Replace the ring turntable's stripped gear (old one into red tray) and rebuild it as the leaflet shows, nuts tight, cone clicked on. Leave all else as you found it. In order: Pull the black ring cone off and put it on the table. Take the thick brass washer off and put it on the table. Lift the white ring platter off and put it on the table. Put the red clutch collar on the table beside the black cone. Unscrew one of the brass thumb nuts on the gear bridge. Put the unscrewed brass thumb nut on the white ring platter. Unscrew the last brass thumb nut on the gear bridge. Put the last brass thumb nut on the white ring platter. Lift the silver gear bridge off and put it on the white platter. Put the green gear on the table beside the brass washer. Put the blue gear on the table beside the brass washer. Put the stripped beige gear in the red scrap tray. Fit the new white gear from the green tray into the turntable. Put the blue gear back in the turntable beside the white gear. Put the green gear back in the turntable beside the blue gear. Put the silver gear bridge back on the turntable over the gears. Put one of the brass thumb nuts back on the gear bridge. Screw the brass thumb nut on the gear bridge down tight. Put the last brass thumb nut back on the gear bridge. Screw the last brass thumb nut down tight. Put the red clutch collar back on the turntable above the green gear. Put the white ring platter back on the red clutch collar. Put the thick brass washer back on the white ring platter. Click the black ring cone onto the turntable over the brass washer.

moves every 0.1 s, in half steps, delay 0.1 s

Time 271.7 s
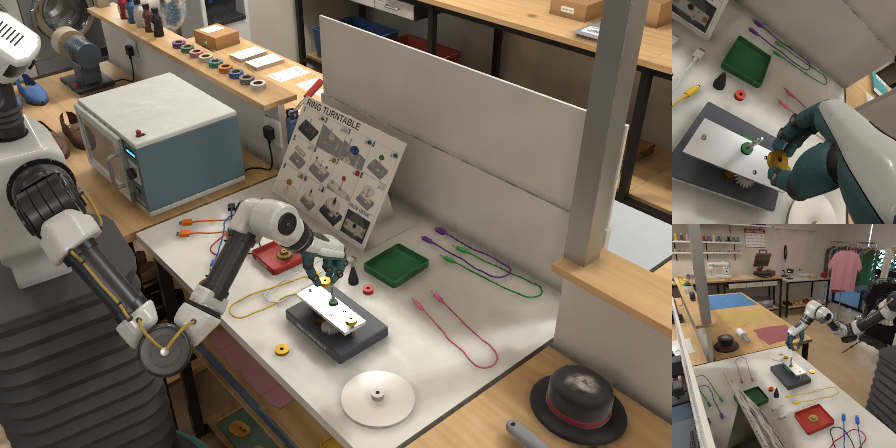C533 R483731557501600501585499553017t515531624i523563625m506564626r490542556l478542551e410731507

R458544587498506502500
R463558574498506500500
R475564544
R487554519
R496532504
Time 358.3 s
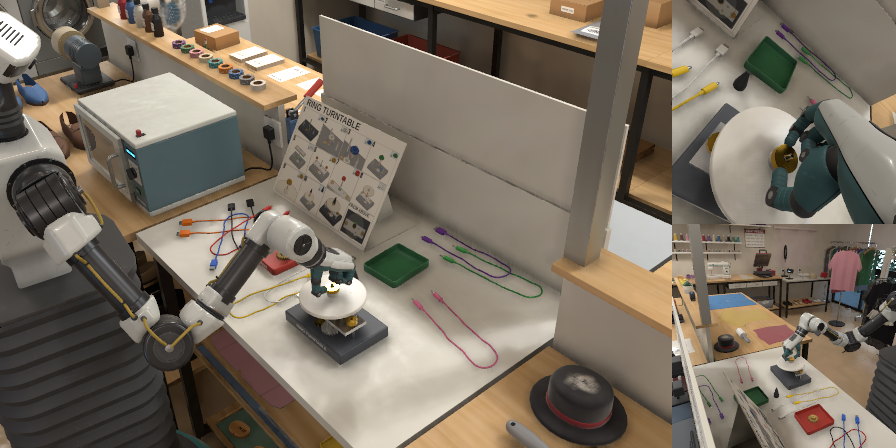C533 R488745561500600500575500566016t517525607i517567608m506545563r490543556l478542551e409734511

Rt500502499i500497499
Rt500499500i500499500
R496494502t500498500i500502500
R496490502t500495500i500505500
R498482500t499494500i499508499m500499503r500499502l500499501
R498472500i499506499m500500506r500497503l501497503
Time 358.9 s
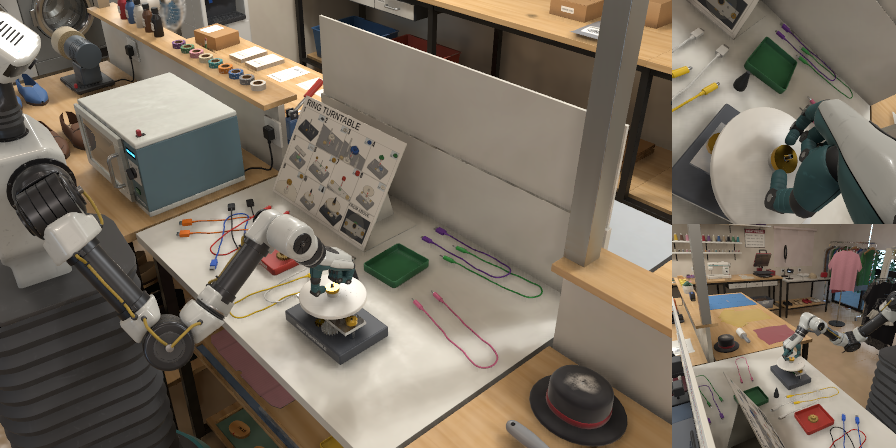C533 R488745561500600500575500566021t517522607i517571608m506545563r490543556l478542551e409734511

R498464502t500499500m500500506r500498506l501498505
R498464502i500500499m500500506r500499504
R498474502i500499500m500499505l500500502
Rm500499504r500500502l500500502
hold
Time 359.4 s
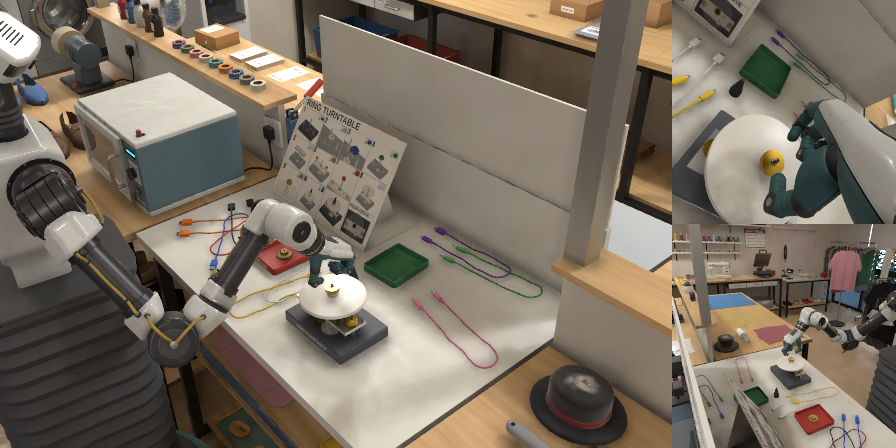C533 R488738561500600500575500566025t517519607i516575607m506543572r490540562l478539556e412732511

Rr500500502
Rr500500502l501500502
Rt500499500i500501502m500500501
Rt501495508i500508510m499501512
Rt501485515i501519516m499510532r500500501
Rt500475516i505526514m499538547
Rt499475508i507521506m501560537r500500501l500500501
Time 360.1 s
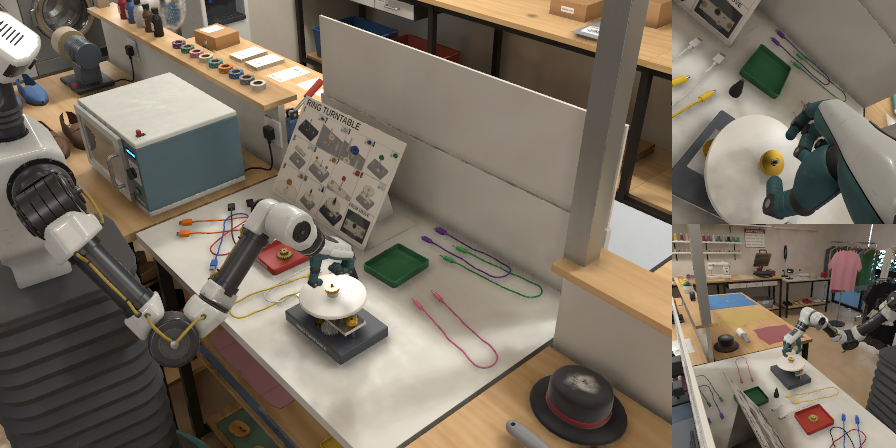C533 R488738561500600500575500566035t517514615i516584619m505544588r490540565l479539559e412732511

Ri503510500m501546518
Rt498492498i503503499m501530502
hold
Rt499498500m500506500
Rt500502501i501501500m500498500
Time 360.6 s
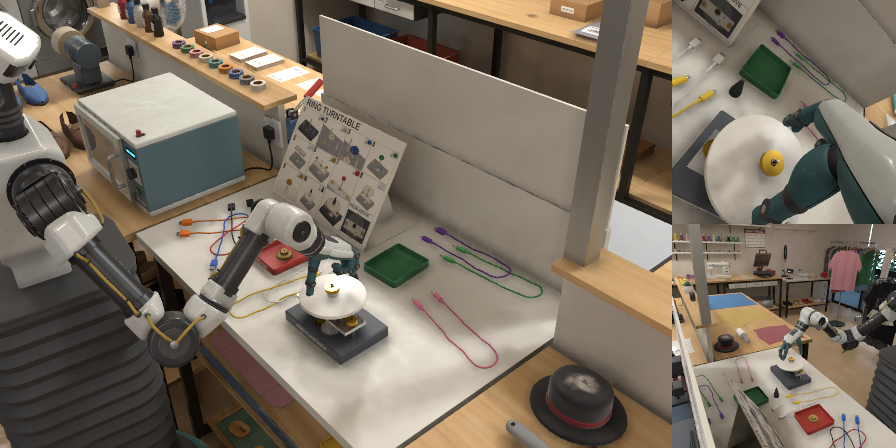C533 R488738561500600500575500566096t515488623i523603625m506605625r490540566l479539560e412732511

R501492510t500518502i501490500m500487500
R504486524500502500500t500517501
R511486545500506500500t500513500i500490499m500488500
R517488565500508500500t500510499i500490499m500488500
R520490582500510500500t500514500i500488500m500488500
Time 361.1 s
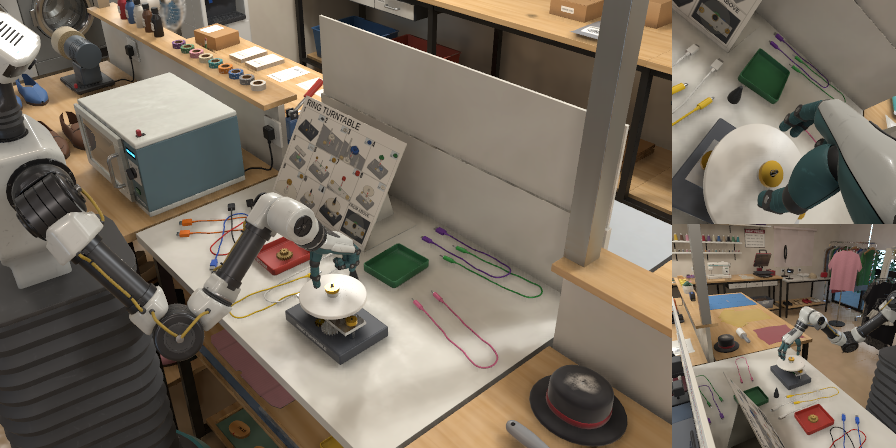C533 R490736565500600500577500564073t515504624i524592625m506593625r490540566l479539560e413733520

R522494588498514500500t500515500i500487500m500488500
R522500588498516498500t500512500i500488500m500488500
R522504588498516498500t500504500i500493500m500492500
R520516584500516498500t500502500i500498500m500498500l500500499
R519532577500516498500t500502500i500496500m500496500l500501500
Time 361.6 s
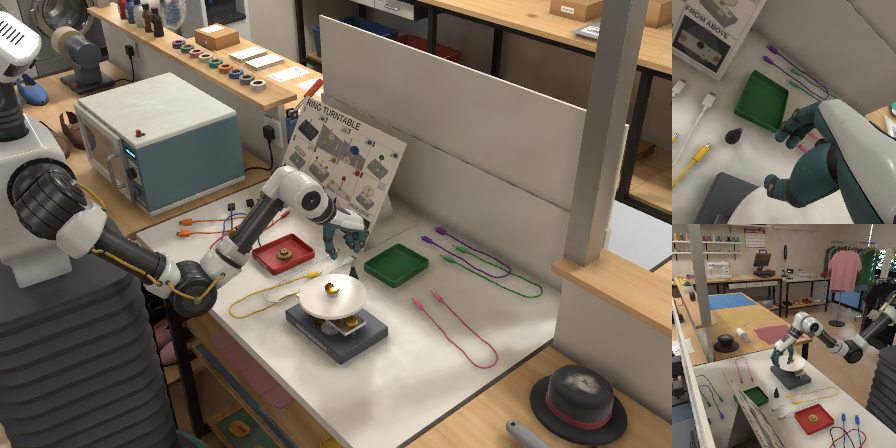C533 R497737589499600500584501554038t515521624i524574625m506574625r490540566l479539560e413729555

R516552563500514498500t500499500i500499500m500499500l501500500
R509566545500512498500t500506499i500496499m500496499r500500499l500500499
R504564524500508498500t500499500i500501500m501500500r499500500l500499500
R501552510500506498500t500506499i500497500m500497500r500500499
R498530502t501511498i499495500m500495499r500500497l500501498
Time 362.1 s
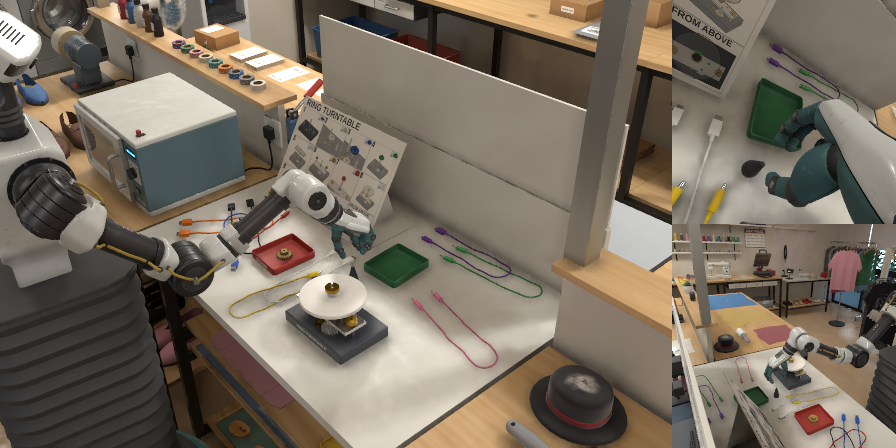C533 R500750602500600500589501545032t515524624i524571625m506571625r490540565l479539559e409729563

R496512500t500502500i500499500m500499500r500500501l500501500
Rt500496501l500500501
R498496500500500500500r500500502
hold
R498500500
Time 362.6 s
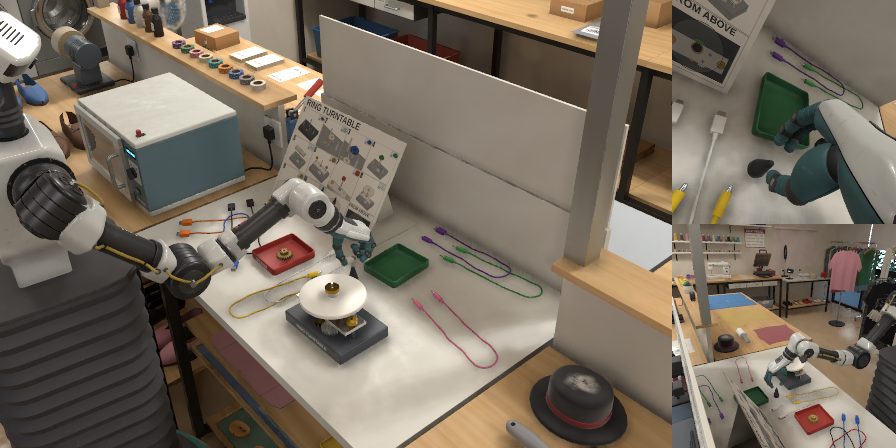C533 R500754602500600500590500544031t515524624i524570625m506570625r490540566l478539560e408730562

R498518500
R498536500
R496552500
R496552500t500505500i500496500m500496500
R496544500
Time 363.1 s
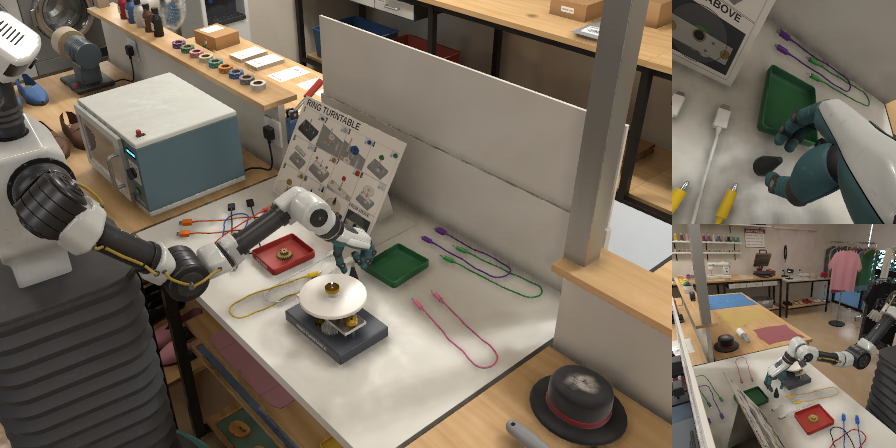C533 R500761602500600500590500544032t515524624i524570625m506570625r490540566l478539560e407731561

R498528500t500505500i500496500m500496500
R498514502t500504500i500496500m500496500
R498504502t500504500i500496500m500496500
Rt500499500i500496500m500496500
Rt500504499i500499500m500499500
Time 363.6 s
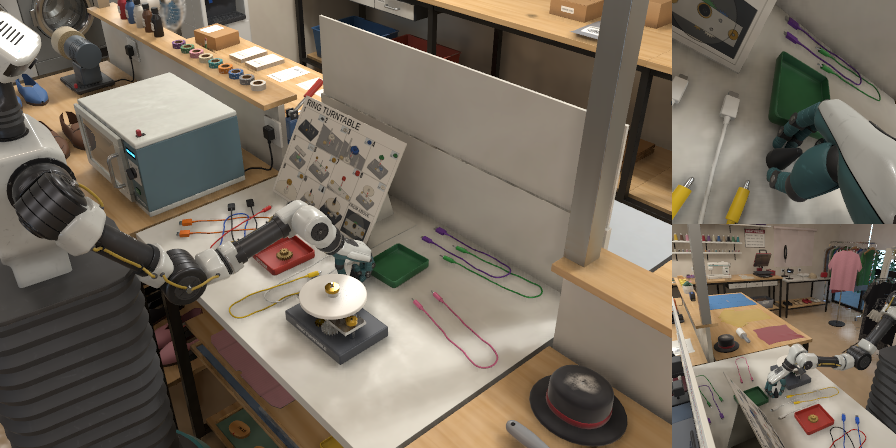C533 R500769602500600500590500544021t515528625i524564625m506564625r490540566l478539560e406732560

Rt501513496i499496498m500496498r500500498l501501498
R496498500t502522493i499493497m499493496r500500497
Rt502521493i498491497m499491496r500500497l501500497
R498484500i498490497r500500497l500500497
R498464502m500491497r500500497
R498438500500498500500r500500497l500500498
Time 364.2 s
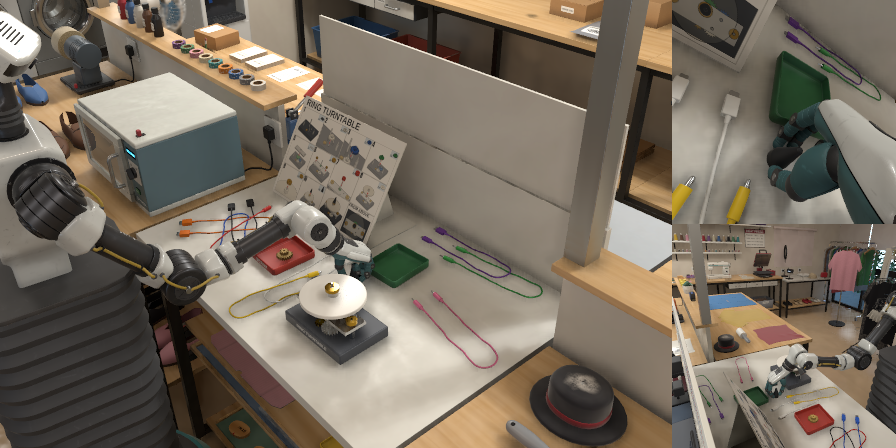C533 R500768602500600500590500544018t515531624i523564625m506564624r490540563l479539556e406732560

R496416498500494500500r500500497l501501498
R495402490500492500500
R493396483500490500500t501519494r500501497l500501498
R490402471500488500500
R487408457500486500500
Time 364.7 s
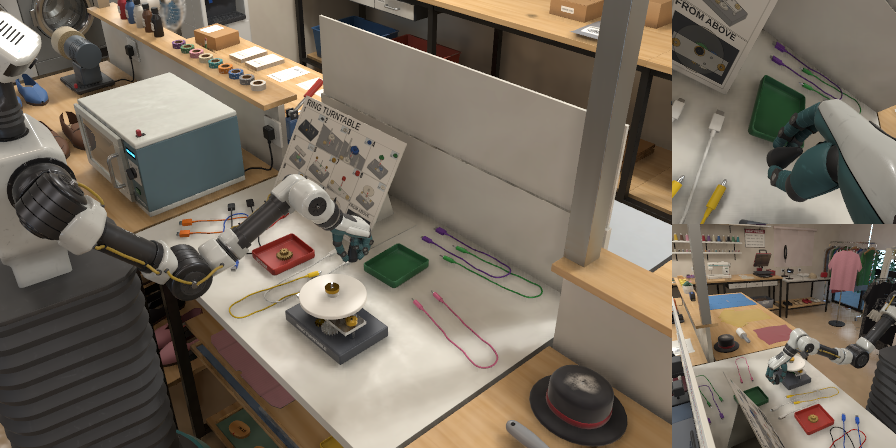C533 R499748600500600500587500549018t515531624i523564625m506564625r490540559l479541553e410729561

R480424438500486502500i499490497r499501499l500501498
R475444422500486502500
R472466410500486500500
R471484404500486500500r500501499
R471496402500488502500
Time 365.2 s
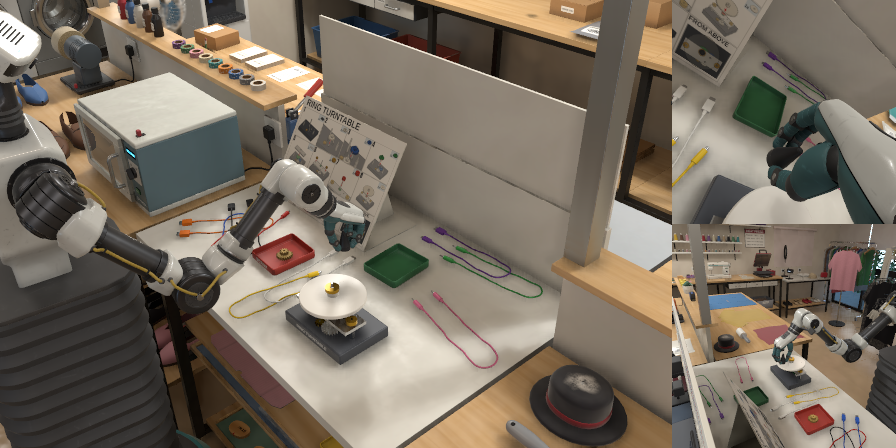C533 R495731583501600500581499559018t515531624i524564625m506564625r490542557l478542551e416730546

R470504406500490502500
R475512424500492502500
R482518449
R490516475500498502500
hold
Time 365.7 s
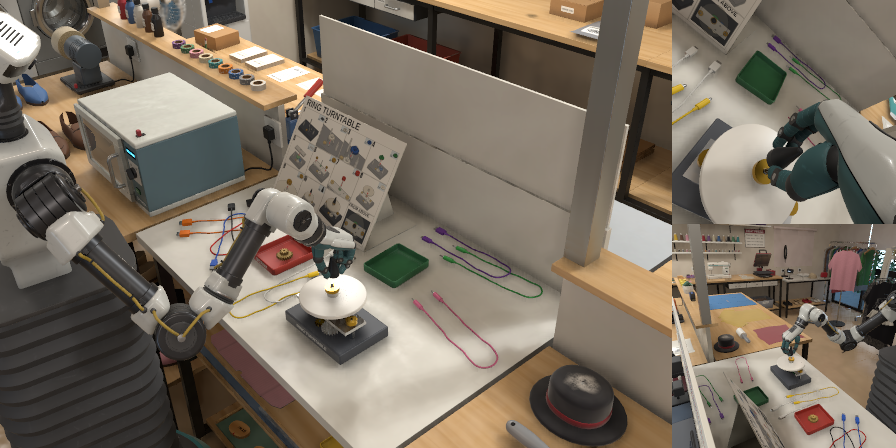C533 R489734562500600500576500565018t515531624i524564625m506564625r490542556l478542551e414731514

hold
hold
R498498500
hold
R494498498
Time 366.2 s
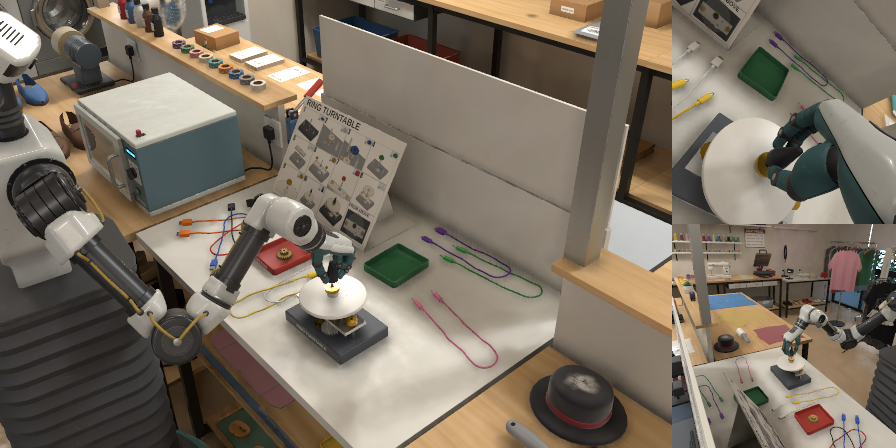C533 R489735561499600500576501566018t515531624i524564625m506564625r490542556l478542551e413731511

R494500498
R496504498
R496506500
R496508502
R498506502
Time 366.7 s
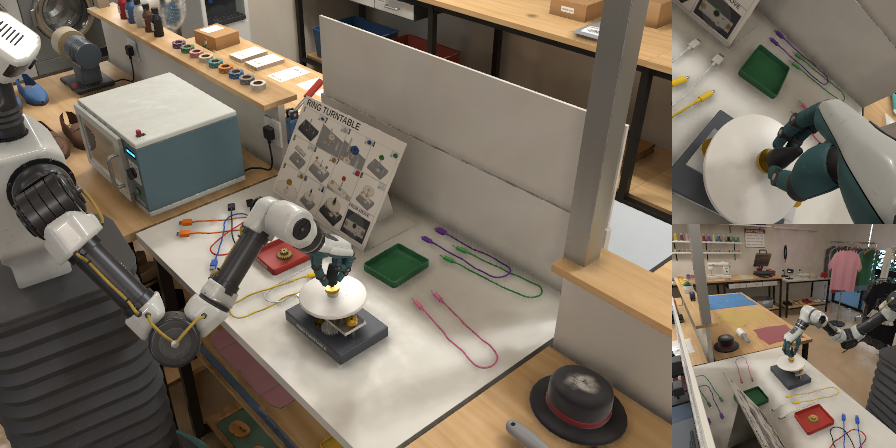C533 R488736560499600500576501566018t515531624i524564625m506564625r490542556l478542551e413731510

R498506502
R498510502
R498514502500500500500
R500496502
R498490500
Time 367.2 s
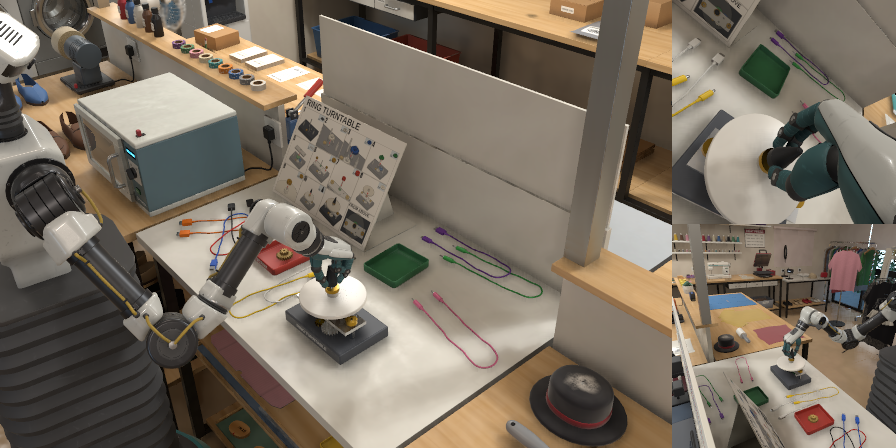C533 R488738560500600500576500566017t515532624i524564625m506564625r490542556l478542551e412732510

hold
hold
hold
hold
R498498502
R500498502
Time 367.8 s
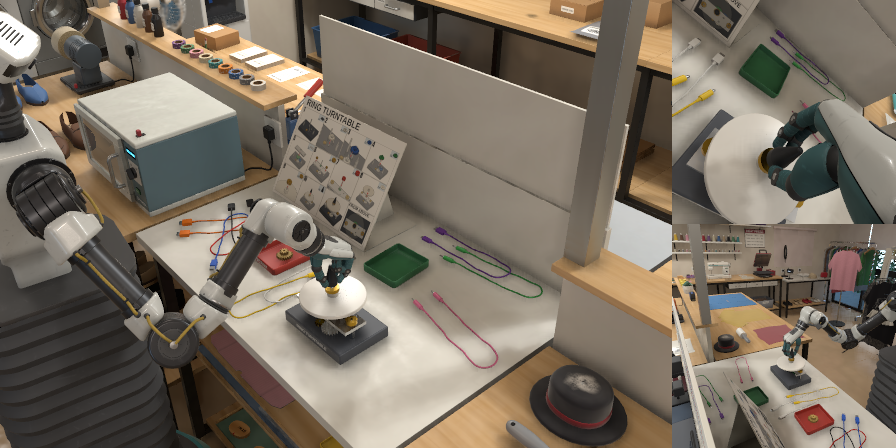C533 R488737560500600500576500566017t515532624i524564625m506564625r490542556l478542551e412731510

R500498504
R496498504
R494498502
R494498500
R496498498
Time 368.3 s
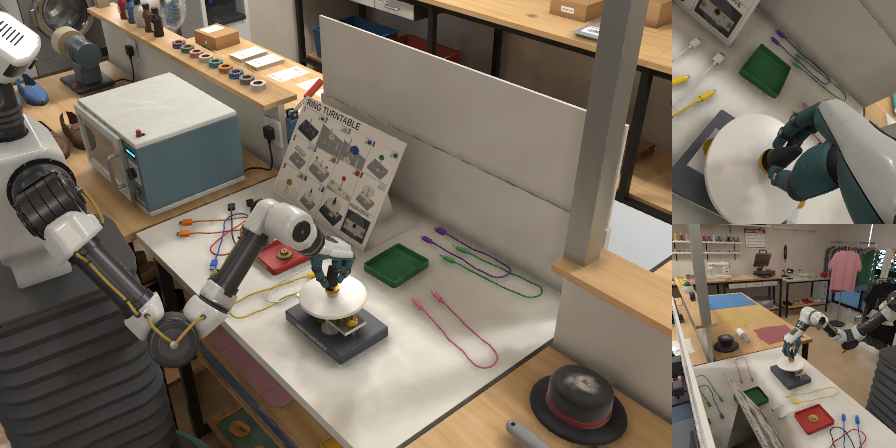C533 R488738560500600500576500566017t515532624i524564625m506564625r490542556l478542551e412731510

R498498498
hold
R500498502
hold
R498500502
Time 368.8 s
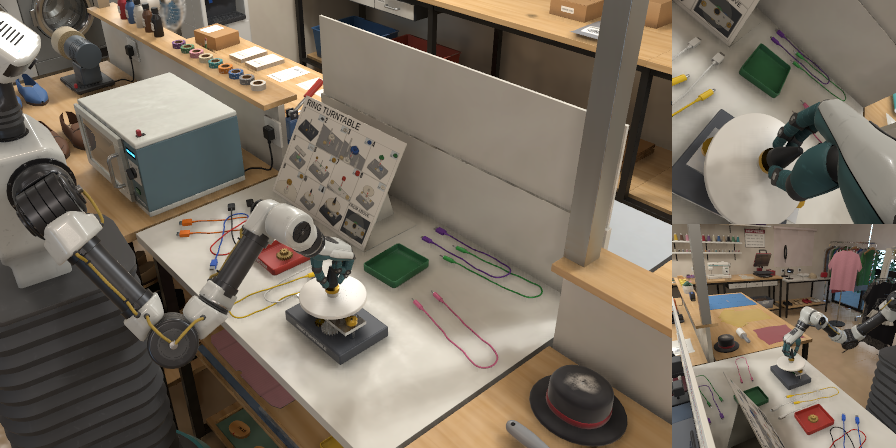C533 R488738560500600500576500566017t515532624i524564625m506564625r490542556l478542551e412731510

R496504502
R496506502
R496504502
hold
hold
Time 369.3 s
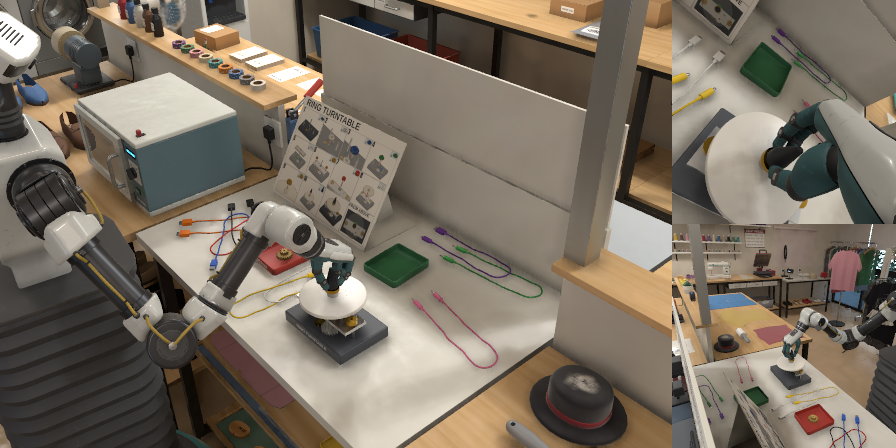C533 R488739560500600500576500566017t515532624i524564625m506564625r490542556l478542551e411732510

R496496502t502518494m500490496r500501500
R496494502
R496492502
hold
hold
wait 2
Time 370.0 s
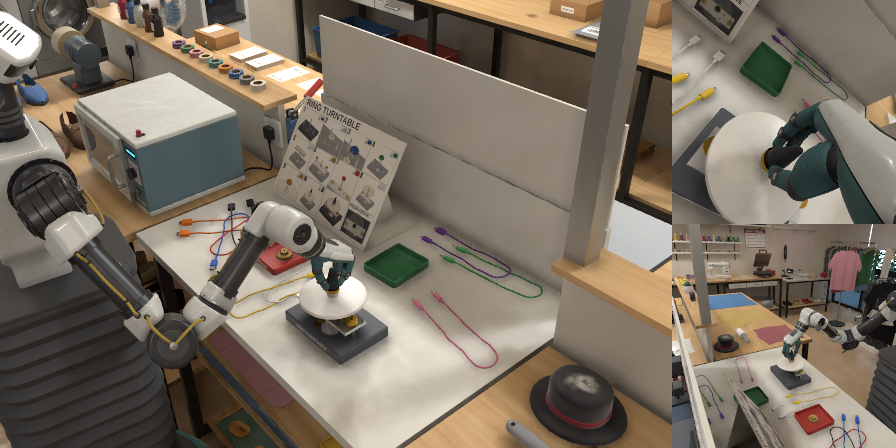C533 R488739560500600500576500565018t515532624i524565625m506564625r490543556l478542551e411732510

R496496502t501509498i499495499m500495498
Rt500499500i500499500m500499500
Rt500498500i500502500m500502500
Rt500496500i500504500m500504500
Rt500492500i500508500m500507500r500499502l500499501
Rt500492500m500507500r500500504l501497503
Ri500503500m500504500r500499504l501498505
Rr500497504
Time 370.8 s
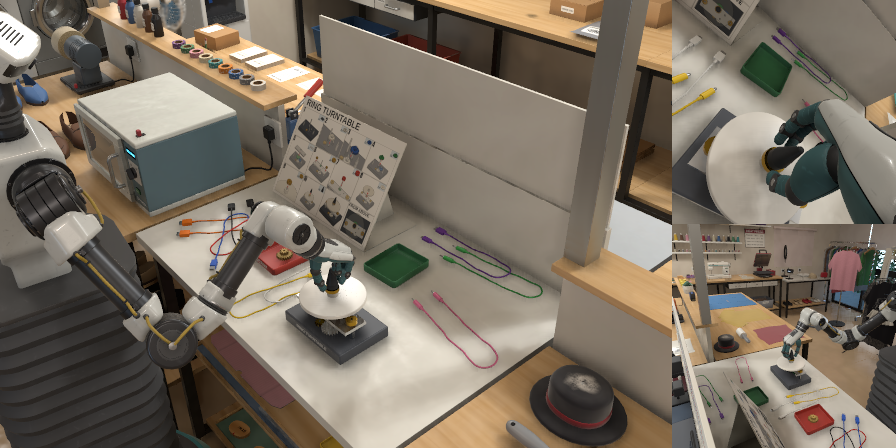C533 R488739560500600500576500566033t515524624i524572625m506571625r490542558l478540552e411732510

Rr500497504l500500502
R498484500r500498504l500500503
R498466500r500500502
R498446502t500488500i500512500m500512500r500500502l500500503
R498434502
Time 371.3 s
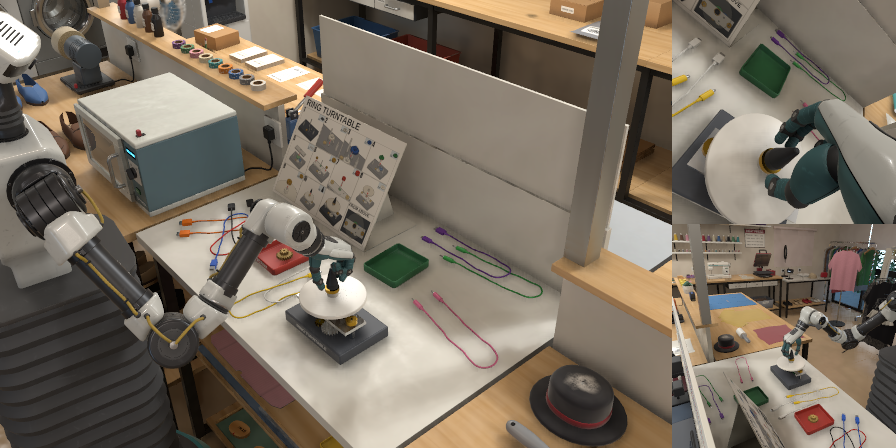C533 R488736560500600500576500565036t515521624i524573625m506573625r490539564l479539557e412731510

R496422502r500501502
R492408499
R474408496
R447424490
R433448485
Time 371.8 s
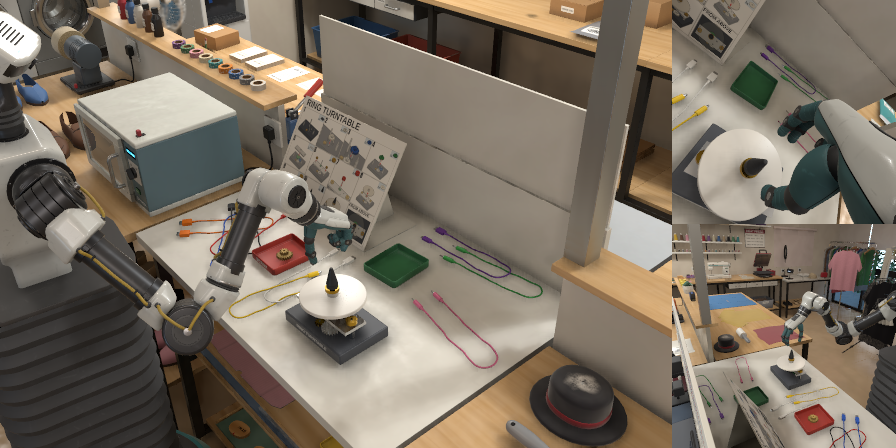C533 R486717560500600500576500565060t515510624i524584625m506585625r490540566l478539559e421723510

R435474485
R451492491
hold
R494498504
hold
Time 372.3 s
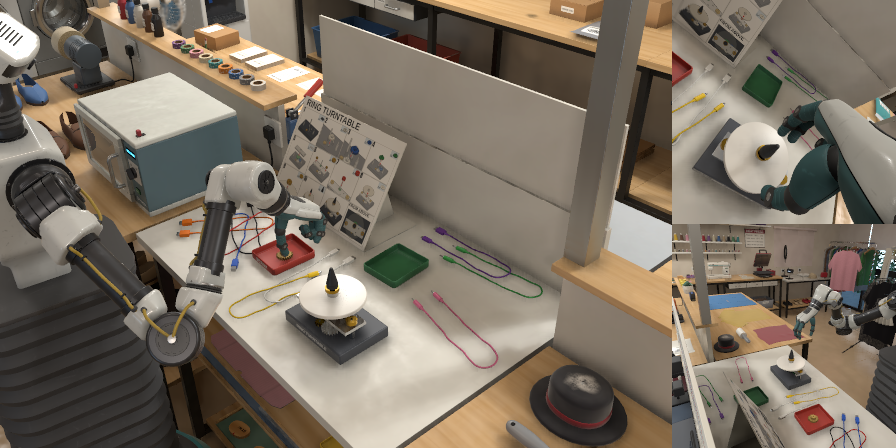C533 R473710556500600500576500565060t515509624i524584625m506585625r490540566l478539559e419717495

hold
hold
hold
hold
hold
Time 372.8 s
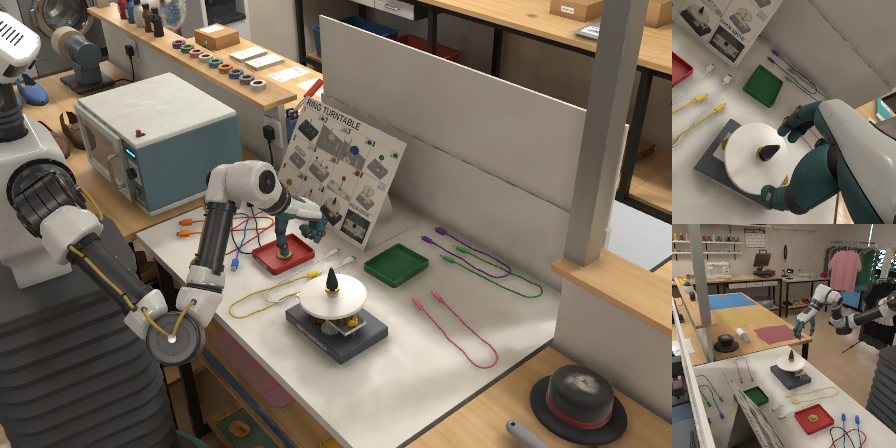C533 R473710556500600500576500565060t515509624i524584625m506585625r490540566l478539559e419717494

hold
hold
hold
hold
hold
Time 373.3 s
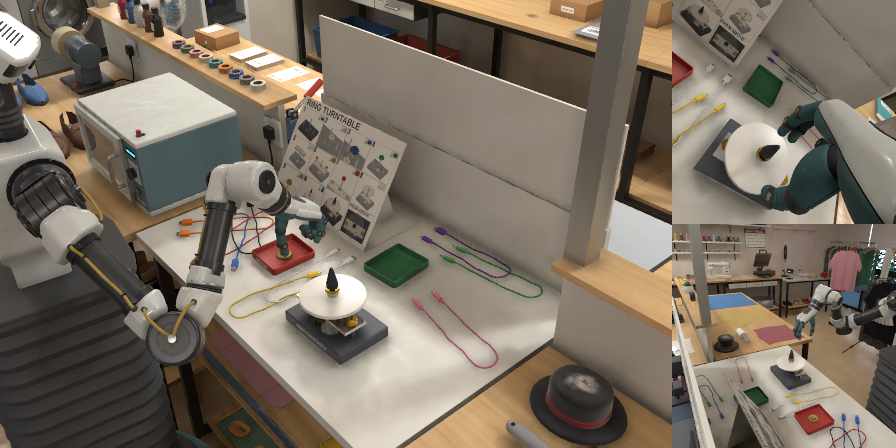C533 R474710556500600500576500565060t515509624i524584625m506585625r490540566l478539559e419717494

hold
hold
hold
hold
hold
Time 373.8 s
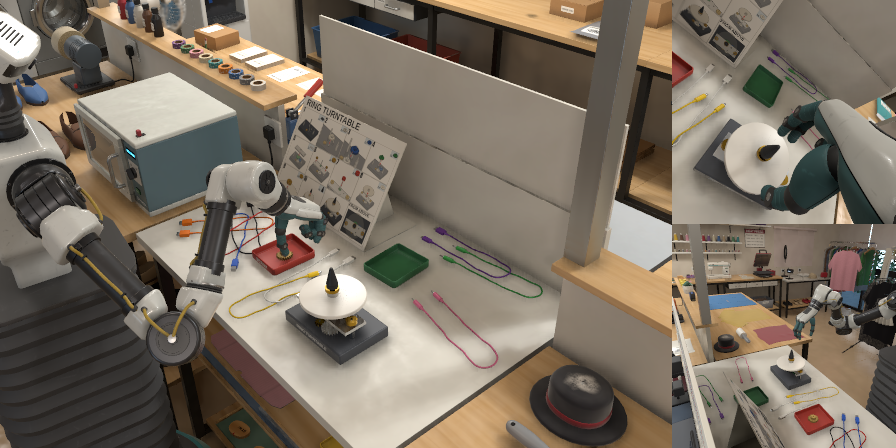C533 R474710556500600500576500565060t515509624i524584625m506585625r490540566l478539559e419717495

done
